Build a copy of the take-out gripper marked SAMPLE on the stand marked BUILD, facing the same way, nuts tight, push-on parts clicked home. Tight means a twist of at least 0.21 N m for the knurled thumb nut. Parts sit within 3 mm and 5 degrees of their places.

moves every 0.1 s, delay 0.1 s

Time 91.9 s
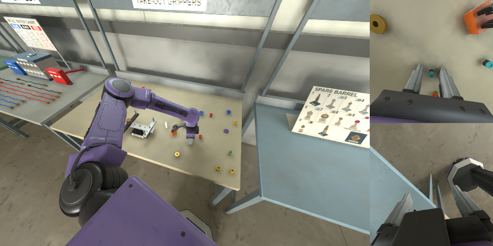C548 R633612231500600500426500433094e613586155 L510663359500600500504500600037e443562339 E534548

hold
L500500500500500500500
hold
hold
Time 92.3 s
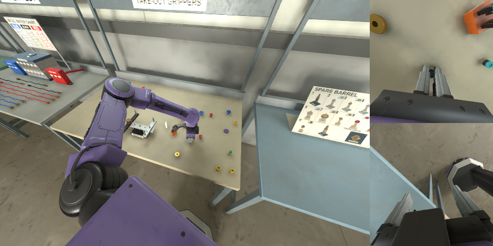C548 R633612231500600500426500433094e613586155 L510663359500600500504500600013e443562339 E534548

hold
L499493500
L497485501500499500500
L486474503500495500500
L473468505500490500500
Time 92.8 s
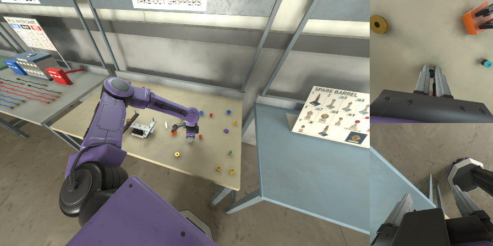C548 R633612231500600500426500433094e613586155 L509660359500600500503500600013e441559338 E534548

L457469507500484500500e452491485
L445475509500480501500e443499480
L438480510500478501500
L437481511499477501500
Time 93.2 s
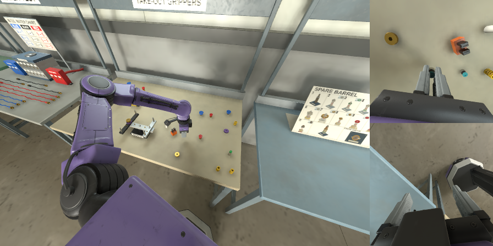C548 R633612231500600500426500433094e613586155 L495650362501600501484499599013e422558332 E534548

L437482510499477501500
L437482510499477501500
L437482510500477501500
L437483510500477501500
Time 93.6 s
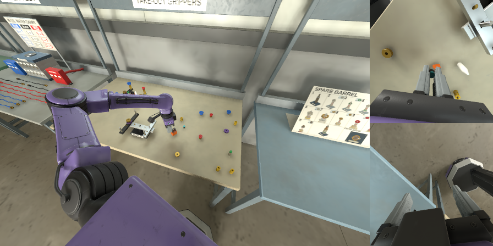C548 R633612231500600500426500433094e613586155 L473643365501600500458500591013e403567319 E534548

L436485510500477501500
L436487510499477501500e477547464
L435490511499476501500e484537468
L434492511499476502500e488526472
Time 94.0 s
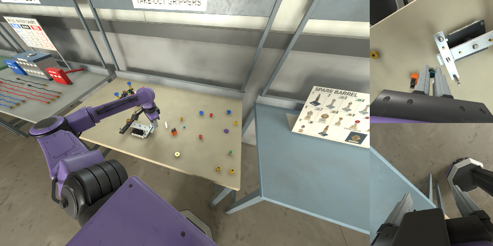C548 R634612231500600500426500433094e613586155 L451638369502600500435501576013e393584305 E534548

L434495511500476502500e491522475
L434496511500477502500e494517480
L435498511500476501500e495513483
L436499511500477501500e497509488
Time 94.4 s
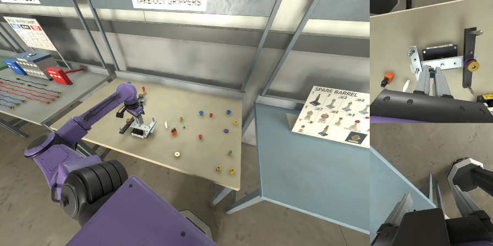C548 R633612231500600500426500433094e613586155 L429636373501600500416500555013e390591297 E534548

L443504509500479501500e498507491
L454510507500483501500e499506494
L471516504e500506496
L486517502500495501500e501505498
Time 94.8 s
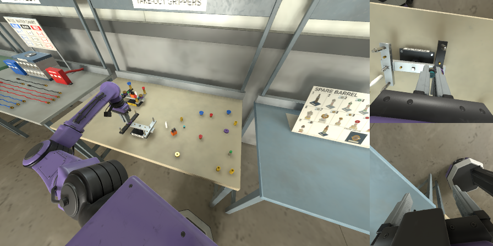C548 R633612231500600500426500433094e613586155 L410638376501600500406501533013e390593295 E534548

L495512501
hold
hold
hold
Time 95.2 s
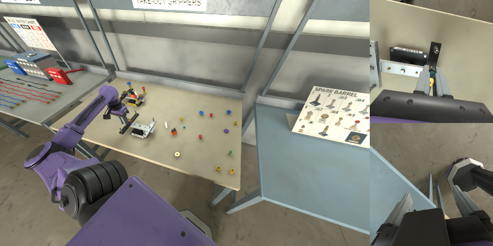C548 R633612231500600500426500433094e613586155 L408642376500600500405500531013e390594294 E534548

L501503499
L501506499
L500508499
L500508500
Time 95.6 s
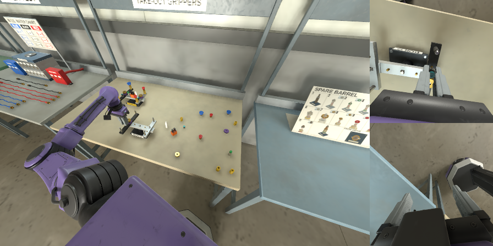C548 R633612231500600500426500433094e613586155 L408643376500600500405500531013e390595294 E534548

L500508500
L500507500
hold
hold
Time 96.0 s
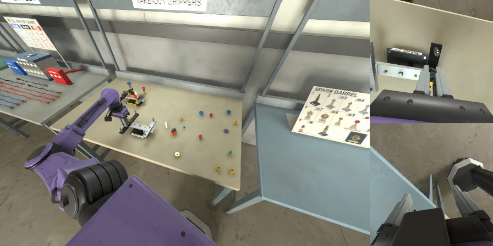C548 R633612232500600500426500433094e613586155 L408645376500600500405499531013e390595294 E534548

hold
L500503501
L501502502
L500502501
L499500501
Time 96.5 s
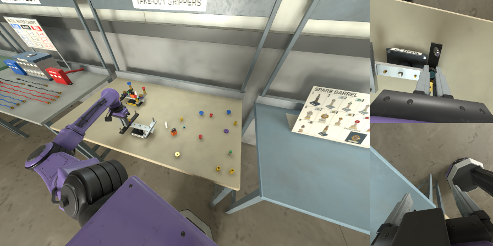C548 R633612231500600500426500433094e613586155 L408646376500600500405500531013e390595294 E534548

L498499499
hold
L499499498
L500500498
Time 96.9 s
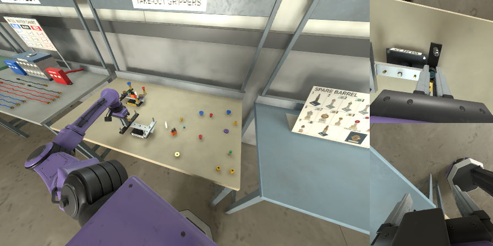C548 R633612231500600500426500433094e613586155 L408646376500600500405500531013e390595294 E534548

L501500498
L502500498
L503500499
L503500500
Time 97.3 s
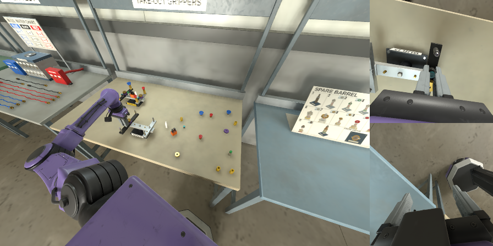C548 R634612231500600500426500433094e613586155 L408646376500600500405499531013e390595293 E534548

L502500501
hold
L501500500
L500501500
